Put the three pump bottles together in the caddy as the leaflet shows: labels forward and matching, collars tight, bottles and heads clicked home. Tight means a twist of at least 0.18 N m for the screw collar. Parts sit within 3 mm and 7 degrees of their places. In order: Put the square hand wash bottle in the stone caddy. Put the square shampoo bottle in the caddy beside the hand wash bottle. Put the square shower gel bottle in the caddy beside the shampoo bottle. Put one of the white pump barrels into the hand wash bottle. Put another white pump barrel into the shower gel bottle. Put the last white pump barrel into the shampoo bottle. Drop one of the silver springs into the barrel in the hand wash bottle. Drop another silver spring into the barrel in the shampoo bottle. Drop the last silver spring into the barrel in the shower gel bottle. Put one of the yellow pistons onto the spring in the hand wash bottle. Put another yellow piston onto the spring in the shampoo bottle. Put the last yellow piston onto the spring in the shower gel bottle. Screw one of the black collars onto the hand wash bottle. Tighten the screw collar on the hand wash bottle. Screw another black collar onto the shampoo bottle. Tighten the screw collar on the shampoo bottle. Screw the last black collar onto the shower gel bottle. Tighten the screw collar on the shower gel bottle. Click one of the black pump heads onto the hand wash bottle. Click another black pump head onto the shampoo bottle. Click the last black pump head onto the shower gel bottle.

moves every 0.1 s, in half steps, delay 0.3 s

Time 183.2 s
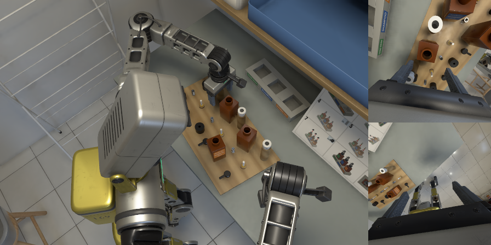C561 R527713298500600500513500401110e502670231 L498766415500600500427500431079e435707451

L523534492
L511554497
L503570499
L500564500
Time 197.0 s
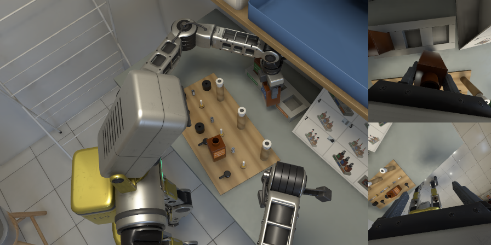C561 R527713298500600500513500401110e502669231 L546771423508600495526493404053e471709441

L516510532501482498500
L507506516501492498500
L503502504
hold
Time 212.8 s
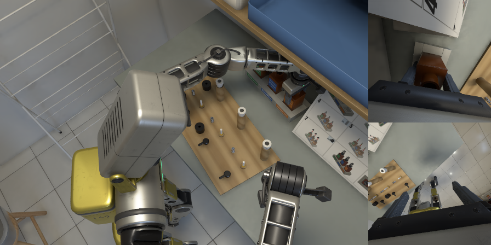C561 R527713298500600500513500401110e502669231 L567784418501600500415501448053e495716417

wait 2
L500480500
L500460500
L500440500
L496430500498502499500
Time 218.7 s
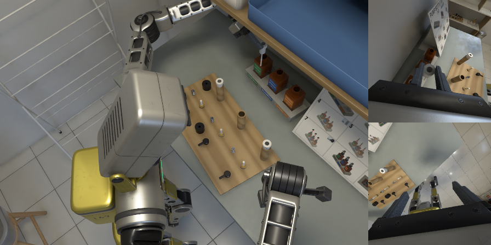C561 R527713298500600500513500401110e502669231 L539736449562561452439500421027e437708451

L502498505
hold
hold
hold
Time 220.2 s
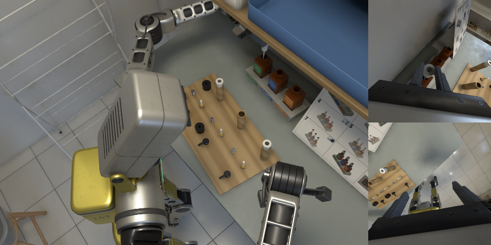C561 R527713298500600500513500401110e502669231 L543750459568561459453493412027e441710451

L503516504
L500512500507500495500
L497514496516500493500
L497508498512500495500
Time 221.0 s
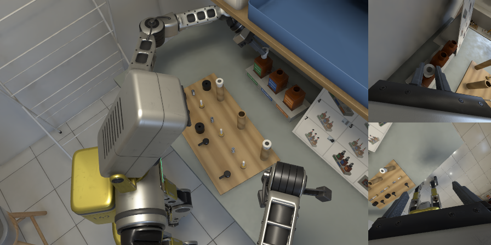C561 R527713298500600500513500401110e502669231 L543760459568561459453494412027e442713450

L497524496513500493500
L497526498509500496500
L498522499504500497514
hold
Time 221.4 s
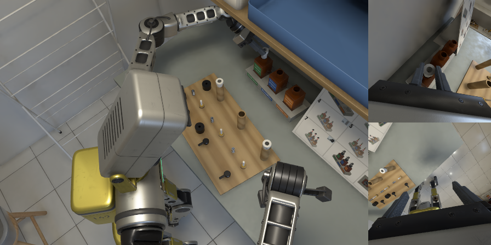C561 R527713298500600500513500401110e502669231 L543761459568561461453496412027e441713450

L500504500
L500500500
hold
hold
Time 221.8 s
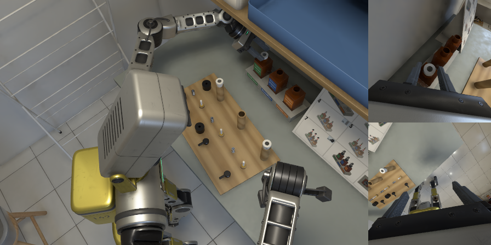C561 R527713298500600500513500401110e502669231 L543766458570561463453501412041e440713451

L497486498
L491474495
L470474483
L446482470499502502504
L421486458499504502500
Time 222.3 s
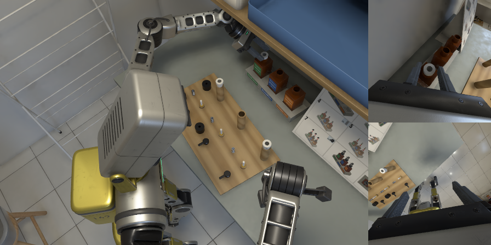C561 R527713298500600500513500401110e502669231 L542765458570561463453501412041e440713451

L402490445500504500505
L391498436500504500500e398454482
L389506433499504502500e401454472
L397506438497504501500e415462468
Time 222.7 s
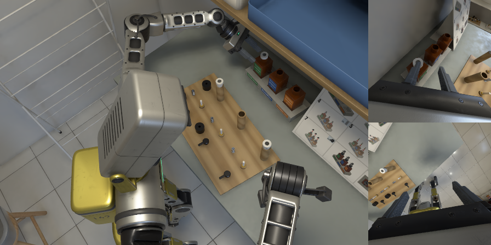C561 R527713298500600500513500401110e502669231 L531760452569562463452501412045e427707451

L412508448497504501500e426478468
L438504463498504499500e446496474
L459504475500504500500e462500481
L480502486
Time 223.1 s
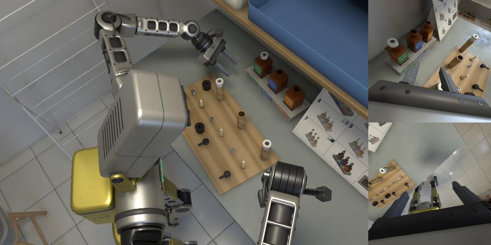C561 R527713298500600500513500401110e502669231 L508760438568562461450501413050e406697445

hold
hold
hold
hold
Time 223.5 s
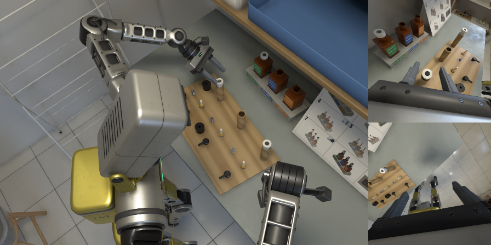C561 R527713298500600500513500401110e502669231 L498761432568562460449501414050e397696441

hold
hold
L499520502
L498536503
L499538502e506528506
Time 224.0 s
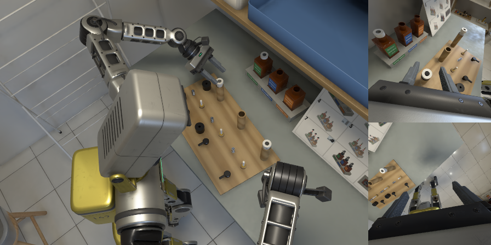C561 R527713298500600500513500401110e502669231 L498761432567562459448500414050e397696441

L499532502
L500520500
R500500500
hold
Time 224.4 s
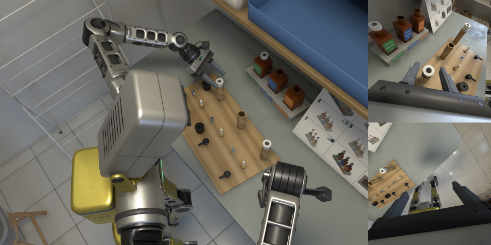C561 R527713298500600500513500401110e502669231 L498768433567562459448500415050e398699442

L500500500500500500463
hold
hold
hold
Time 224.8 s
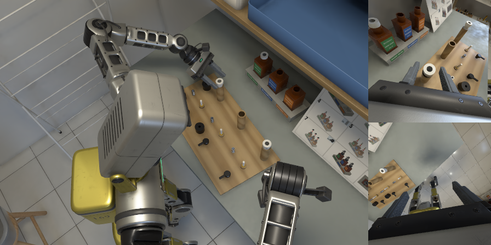C561 R527713298500600500513500401110e502669231 L498769433567562459448500414050e399701442

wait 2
L500480500
L500456500
L498434499
L500418500
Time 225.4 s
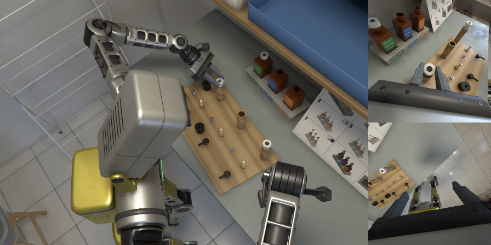C561 R527713298500600500513500401110e502669231 L498769433567562459448500414027e399701442

L500412500
L503414499
L508428498
L522444494
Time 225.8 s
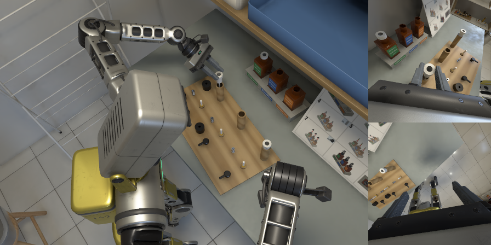C561 R527713298500600500513500401110e502669231 L498756433567562460448500414027e395696439

L552458490
L582470484500498500500
L610482477500496500500
L624488471498494499500
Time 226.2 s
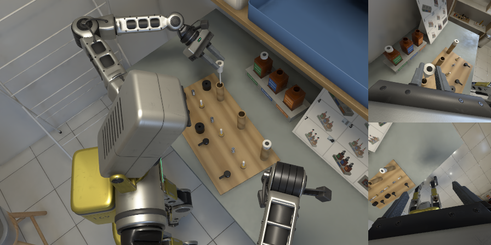C561 R527713298500600500513500401110e502669231 L500740432567562460448500414027e394693438

L630494470498494499500
L631500471501494498500
L632500473
L629500474501496498500
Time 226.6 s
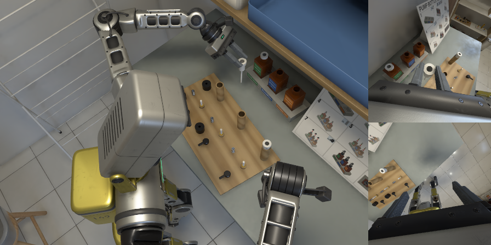C561 R527713298500600500513500401110e502669231 L522735427568562460450500413027e413697447

L614500477
L596500481e601528476
L570500486
L544500491
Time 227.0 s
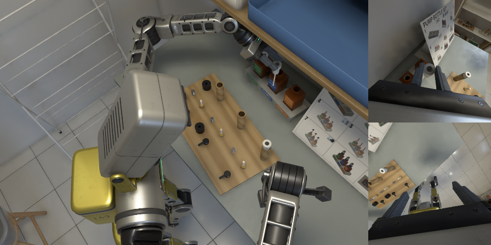C561 R527713298500600500513500401110e502669231 L551735421569562462452500412027e442713450

L521500496
hold
hold
hold
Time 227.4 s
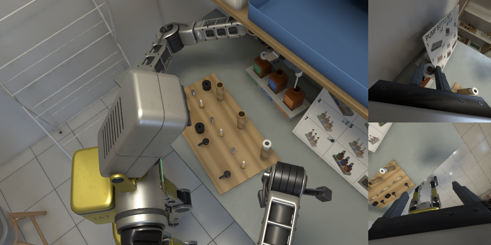C561 R527713298500600500513500401110e502669231 L567735418569562463453500412027e458718446

hold
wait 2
L503520504498502499500
L504540505496502500500
L504558505495500502500
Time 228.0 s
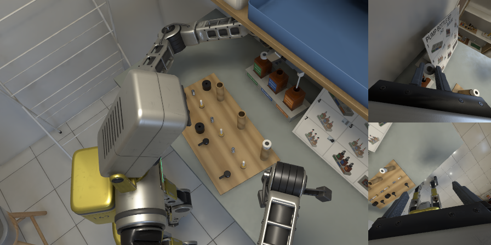C561 R527713298500600500513500401110e502669231 L567735418570562463453500412027e459718446

L503566504491500504500
L503562504487500507500
L502552501486500508500
L500544500489500508500
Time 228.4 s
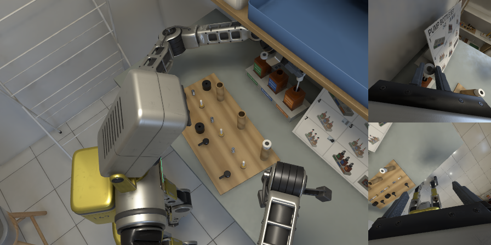C561 R527713298500600500513500401110e502669231 L568745419569561460452497412027e459721445

L500536500491500504500
L502524501
L503518504
L500512500509500496500
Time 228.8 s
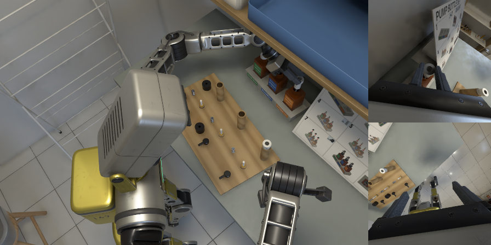C561 R527713298500600500513500401110e502669231 L568756419566560455452486413027e460725444

L497512496516500493500
L497508496512500495500
L498502499504500497500
L500500500
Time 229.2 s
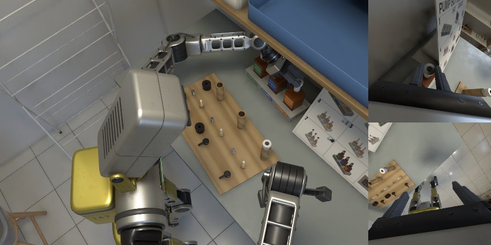C561 R527713298500600500513500401110e502669231 L569759419567560456452490413027e460727443

hold
L500502500
L499512497506500497500
L497524496513500493500e493496505
L497526498510500494500
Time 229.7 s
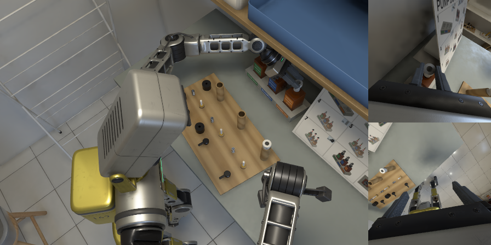C561 R527713298500600500513500401110e502669231 L568760419568560458452493412027e459727444

L500520500504500497514
L500512500
hold
hold
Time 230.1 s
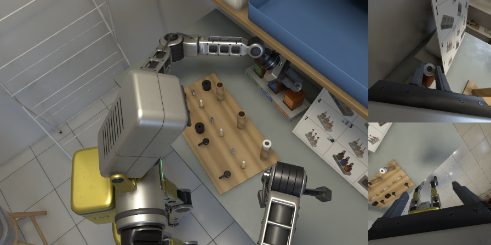C561 R527713298500600500513500401110e502669231 L568764418570561462452500412027e457727444

hold
hold
L498488499
L495476493500502500500
L485474473500508500500
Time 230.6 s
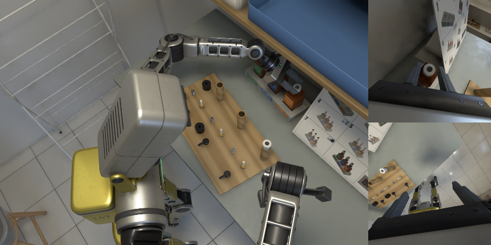C561 R527713298500600500513500401110e502669231 L568766418570561462452501412041e457728444

L473480450499516502503
L458484428499524502500
L445488410500528500505
L437496396500532500500
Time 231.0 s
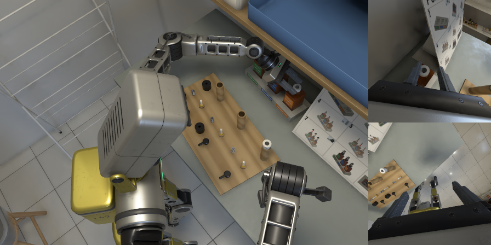C561 R527713298500600500513500401110e502669231 L565761414568561459448501414041e456726445

L432504388500534500503
L431506386500534500500
L432508388501534503500e506504497
L439506401501530503500e512504495
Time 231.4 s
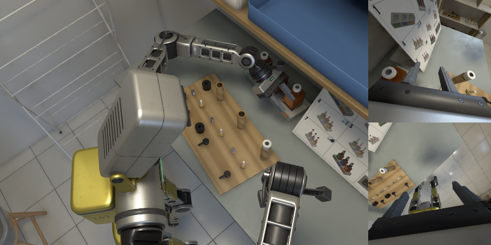C561 R527713298500600500513500401110e502669231 L553759394558561445431500428050e453725446

L450504421500524500500
L465504444499518502500
L477502464499512502500
L487500481
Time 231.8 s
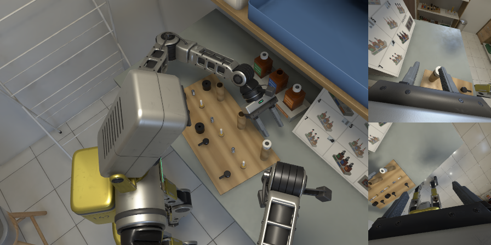C561 R527713298500600500513500401110e502669231 L539761371543562434416500445050e454726445

L496502495500502500500
hold
hold
hold
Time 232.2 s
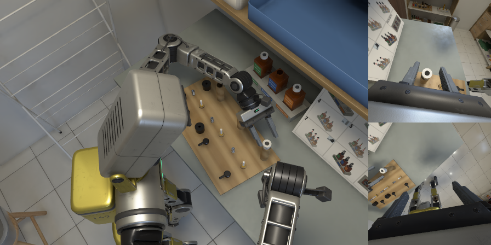C561 R527713298500600500513500401110e502669231 L535761364538562431413500452050e455728445

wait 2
L503516499
L503532499
L500536500
L499532502
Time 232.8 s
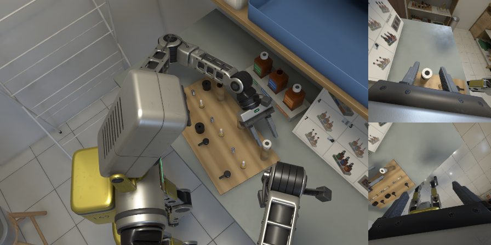C561 R527713298500600500513500401110e502669231 L535761364538562431412500452050e455728445

L500518500
L500506500
hold
L500500500500500500463
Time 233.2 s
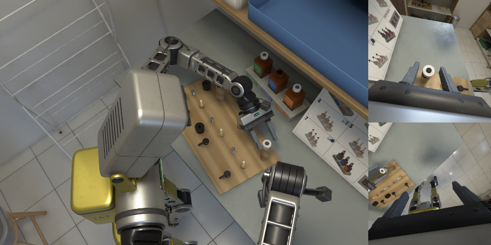C561 R527713298500600500513500401110e502669231 L535768364538562431412500452050e455731444

hold
hold
hold
hold
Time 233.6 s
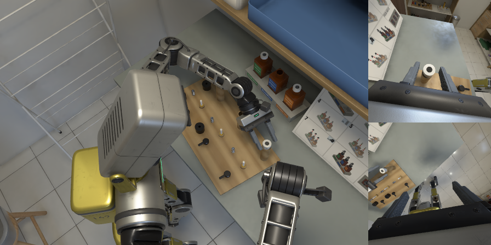C561 R527713298500600500513500401110e502669231 L535769364538562431412500452033e455731444

hold
L500482500
L500460500
L499440502
L500424500
L500418500
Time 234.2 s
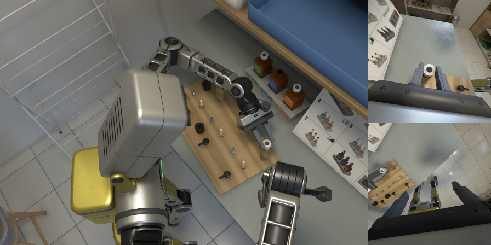C561 R527713298500600500513500401110e502669231 L535768364538562431412500452028e455731444

L500420500
L501434503498498499500e507474504
L503452511498496499500
L510464531498488499500
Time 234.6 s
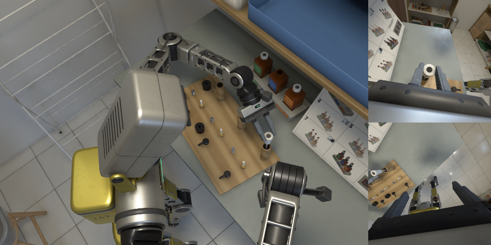C561 R527713298500600500513500401110e502669231 L535752364538562431412500452028e456726445

L517472555498482499500
L525476583497476498500
L529480604497470498500
L533482617496466495500
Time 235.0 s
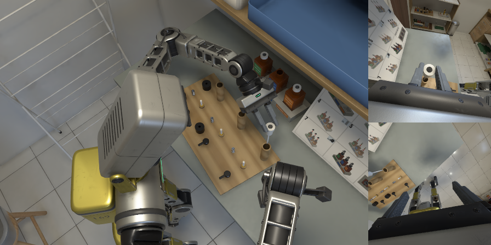C561 R527713298500600500513500401110e502669231 L536741368541561433415500448028e456721446

L536484624496466495500
L538488625496468495500
L538490625497472496500
L535496625502476501500
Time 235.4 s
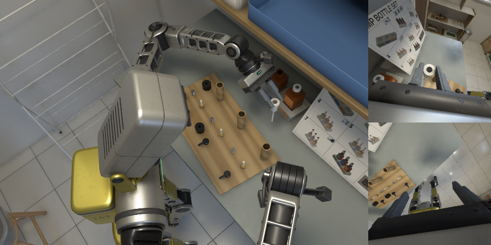C561 R527713298500600500513500401110e502669231 L542736389556558441428500431028e446716449

L531500621504480505500
L526504604503484506500e517498498
L522506583503488506500
L515504559504492505500
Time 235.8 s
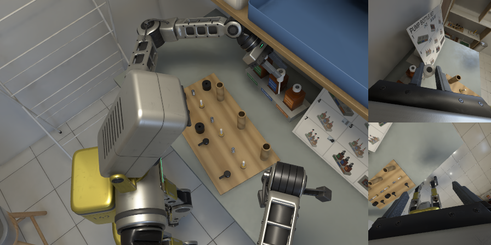C561 R527713298500600500513500401110e502669231 L550734417568557454444500417028e442714450

L508504539503496504500
L504502521
hold
hold
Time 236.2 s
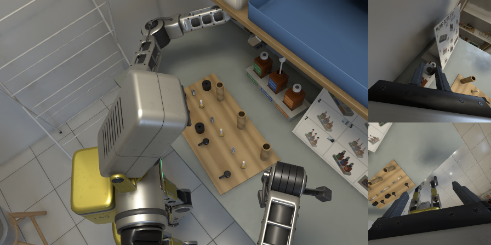C561 R527713298500600500513500401110e502669231 L555735435570561461452499412028e446715450

L501500498502500501500
hold
hold
hold
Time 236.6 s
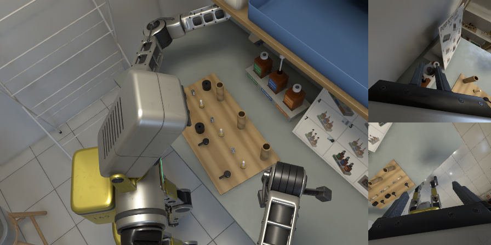C561 R527713298500600500513500401110e502669231 L555735438569561462452499412028e447715449

L500518500498500499500
L499540502
L500558504495500502500
L502566505491500504500
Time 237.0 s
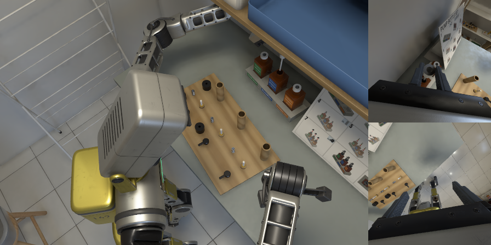C561 R527713298500600500513500401110e502669231 L555735438569562462452500412028e447715449

L503562504487500507500
L503552504486500508500
L502542501489500508500
L500536500493500505500
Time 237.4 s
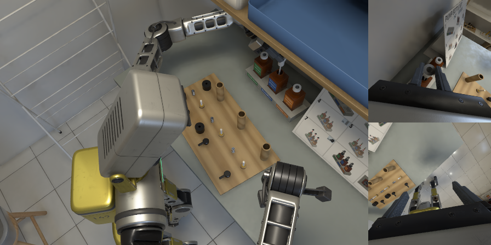C561 R527713298500600500513500401110e502669231 L556748439568561459452494412028e447718449

L501526503496500503500
L503516504
L500512500507500495500
L496514495516500493500
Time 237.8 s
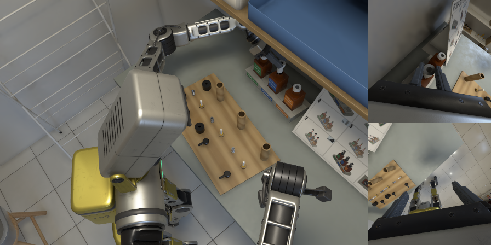C561 R527713298500600500513500401110e502669231 L556757439565561454453485413028e450722448

L497510496512498495500
hold
L500500500501500498500
hold
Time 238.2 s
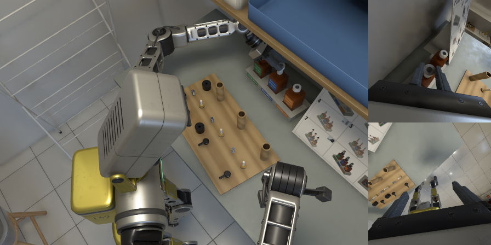C561 R527713298500600500513500401110e502669231 L556760439567561458452492412028e448723448

hold
L498512499506500497500
L497524496513500493500
L497526498
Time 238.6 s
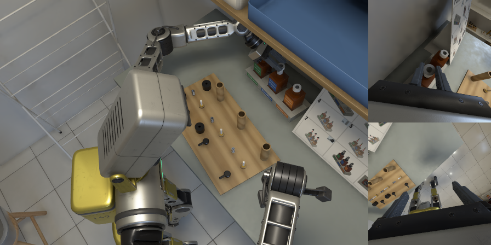C561 R527713298500600500513500401110e502669231 L556760439568561459453493412028e447723448

L498520499503500499513
L500514500
hold
hold
